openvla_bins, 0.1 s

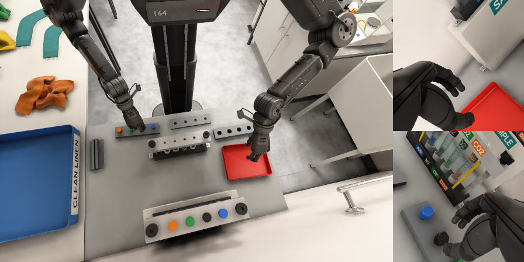R -256 -29 801, -8 36 93, 52 81 -27, 31, tips 12 17 105, 20 61 106, 5 62 105, -8 34 55, -18 33 50. L 201 75 673, -8 36 93, -3 -93 36, 34, tips 13 -16 104, 20 -63 106, 6 -63 105, -9 -34 55, -18 -33 50. Base. Camera 829, 8 -36 -93

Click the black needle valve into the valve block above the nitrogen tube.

127 130 134 128 128 128 81 128 128 128 128 127 128 128 128 128 127 128 128 128 128 128 128 128 128 128 128 128 107 128 128 128 128 128 128 128 128 128 128 128 128 128 128 128 128 128 128
